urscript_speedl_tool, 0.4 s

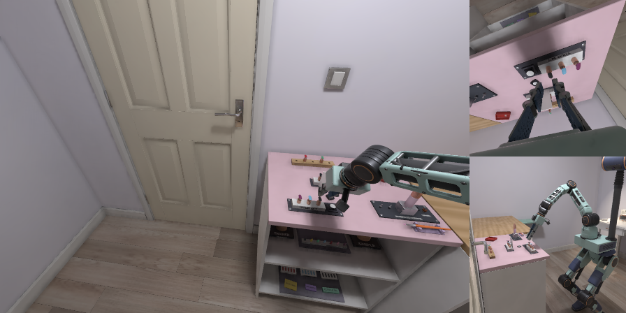R 330 494 482, 8 85 52, -98 -3 19, 25. Base. Camera 584, 0 57 82, 100 0 0

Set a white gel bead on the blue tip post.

speedl(in_tool([0.010, -0.197, -0.042, 0.04, 0.14, 0.91]), a=5)
rq_move(209)
set_base([0.000, 0.000, 0.000])
